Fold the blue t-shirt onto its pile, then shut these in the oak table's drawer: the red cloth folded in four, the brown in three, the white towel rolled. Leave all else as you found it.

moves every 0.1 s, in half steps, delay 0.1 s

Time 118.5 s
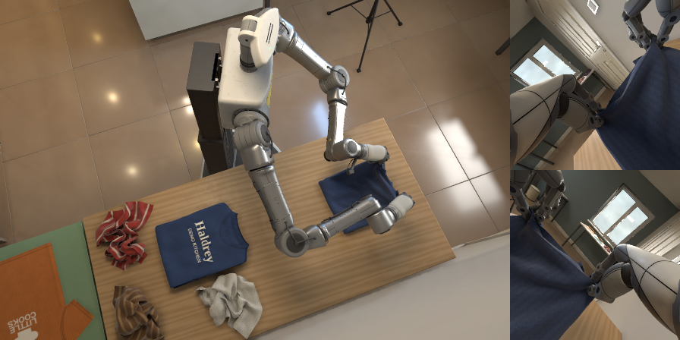C570 R652875344540590514569460560000t517539635i527553635m507556637r489551631e532828300 L636875392540591514408540505002t516463635i527446636m506442637r489448632e587848475

R480458498504502486500t503524491 L482460498504502486500t503475491
R480460498504502486500t503524491 L484460498504502486500t503475491
R480460498506502487500t503524491 L486460498505502489500t503475491
R480460498506502487500t503524491 L486460496505502489500t503475491e510478487
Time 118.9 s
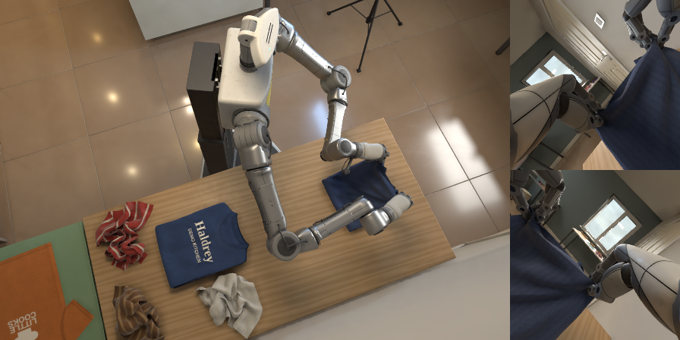C570 R649866343550585516566451557000t517539635i527553635m507556637r489551631e525827297 L633866391550585516413549508002t516462635i527446636m506442637r489448632e588845474

R480460500504502486500t503524491 L484460496504502486500t503475491
R478462497503502488500t503524491 L482460498504504486500t503475491
R472462497503504488500t503524491 L480460498503504488500t503475491
R470460496504506486500t503524491 L480462498503504488500t503475491
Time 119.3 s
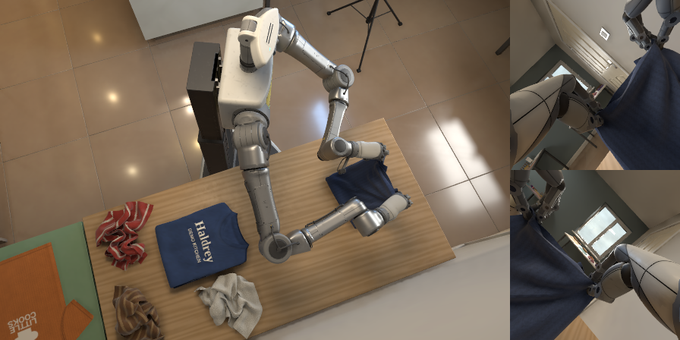C570 R644856341559579517562443554000t517539635i527553635m507556637r489551631e515828295 L630857390559579517419557512002t516462635i527445636m506442637r489448632e590841472

R470462496503506488500t503524491 L480462496503506488500t503475491
R470464496503506488500t503524491 L480462496503506488500t503476491
R470464496503506488500t503524491 L482462498503506488500t503476491m499511495e511476493
R478474497503504490500t503523491 L486472498501504492500t503476491
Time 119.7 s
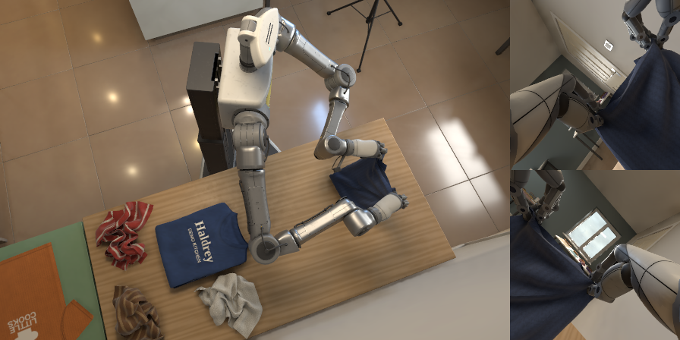C570 R639849340565574516559437550000t517540635i527553635m507554636r489551631e508832296 L626850388565574516424563517002t516462635i527445636m506442637r489448632e591839471

Rt503523491 L494488501500502496500t503476491
Rt503523491 Lt503476491m500511494
R500498504t503523491 Lt503476491
Rt503523491 Lt503476491
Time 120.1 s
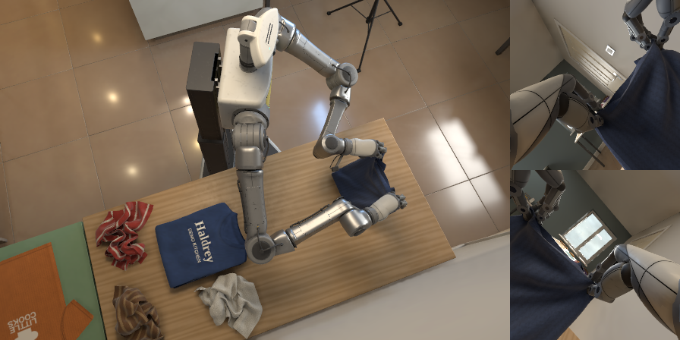C570 R637847339568572516558434548000t517540635i527553635m507554636r489551631e505835296 L626847388568572516426565518002t516462635i527445636m506442638r489448632e592836470

Rt503523491 Lt503476491
Rt503523491 L496496503t503476491
Rt503523491 L496496503t503476491
R498498504t503523491 Lt503476491
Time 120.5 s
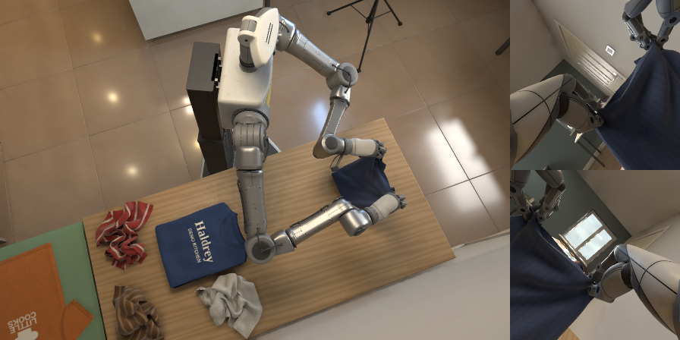C570 R637847339568572516558434548000t517540635i527553635m507554636r489551631e505835296 L625847388568572516426565518002t516462635i527445636m506442637r489448632e592836470

Rt503523491 L498498504t503476491
Rt503523491 Lt503476491
Rt503523491 Lt503476491
Rt503523491 Lt503476491
Rt503523491 Lt503476491
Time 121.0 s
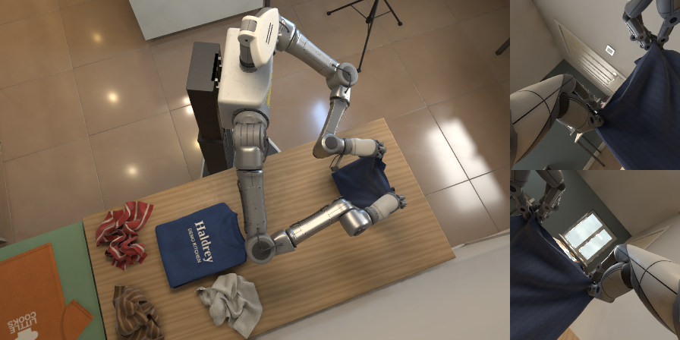C570 R637847339568572516558434548000t517540635i527553635m507554636r489551631e505835296 L625847388568572516426565518002t516462635i527445636m506442637r489448632e592836471

R498494504t503523491 L498494504t503476491
R498484504t503523491e504482498 L498484504t503476491e498486498
R498472504t503523491e502468498 L498472502t503476491e498472496
R496460503t503523491e502458498 L498460502t503476491e498462496
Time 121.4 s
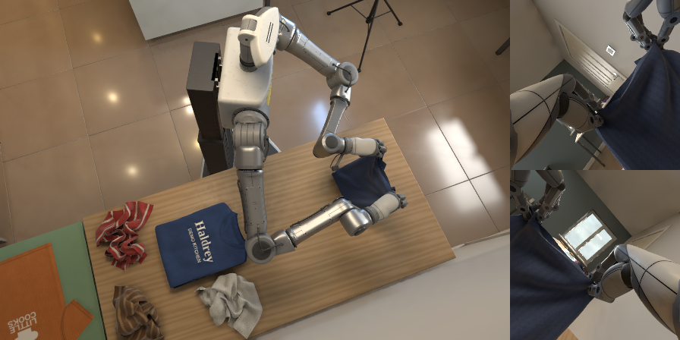C570 R637845339568572516558434548000t517540635i527553635m507554636r489551631e505834296 L625845388568572516426565518002t516462635i527445636m506442637r489448632e592835471

R496450502t503523491e504454498 L496452503t503476491e500458496
R498444502t503523491e506450497 L496446503t503476491e500454496
R498450504t503523491e506452497 L498450502t503476491e500456496
R498460504t503523491e504458498 L500458502t503476491e498460496
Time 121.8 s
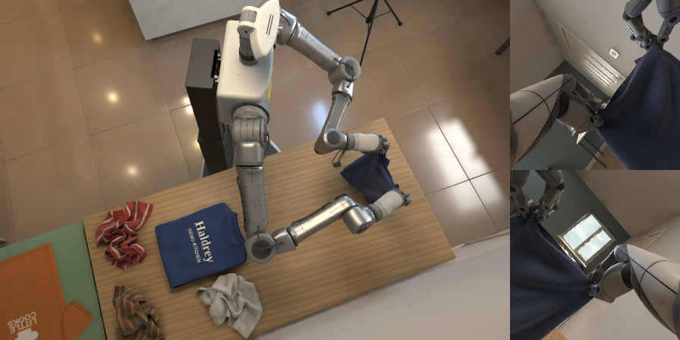C570 R637833339568572516558434548000t517540635i527553635m507554636r489551631e505822296 L625833388568572516426565518002t516462635i527445636m506442637r489448632e592824470

R498462504t503523491e504460500 L498462502t503476491e498462498
R498458504t503523491e504456498 L498458504t503476491e498458498
R498454504t503523491e504452498 L498454504t503476491e500456498
R498454504t503523491e504454498 L498454504t503476491e500456498
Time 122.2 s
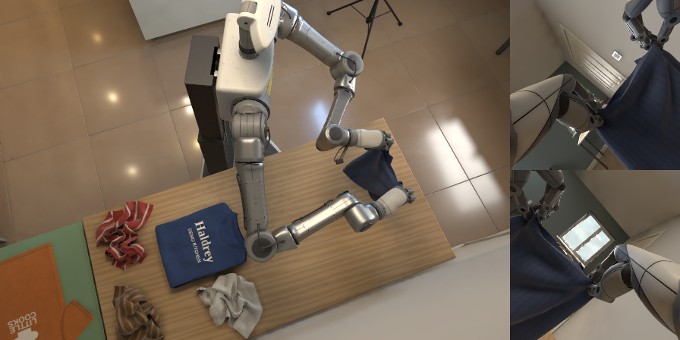C570 R637825339568572516558434548000t517540635i527553635m507554636r489551631e505813296 L625825388568572516426565518002t516462635i527445636m506442637r489448632e592815470

R498454504t503523491e504454498 L498456502t503476491e498458496
R498456502t503523491e504456498 L498458502t503476491e498458496
R498456502t503523491e504456498 L498456504t503476491e498458498
R496456503t503523491e504454498 L498456504t503476491e500458498
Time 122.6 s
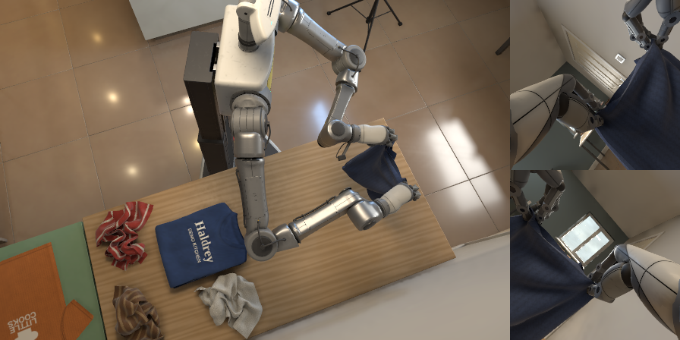C570 R637816339568572516558434548000t517540635i527553635m507554636r489551631e505806296 L625816388568572516426565518002t516462635i527445636m506442637r489448632e592808470

R496460503t503523491e504458498 L498460504t503476491e498460498
R498472504t503523491e504464502 L498470504t503476491e496464498
R498486504t503523491e504478500 Lt503476491e496480498
Rt503523491 L498496502t503476491
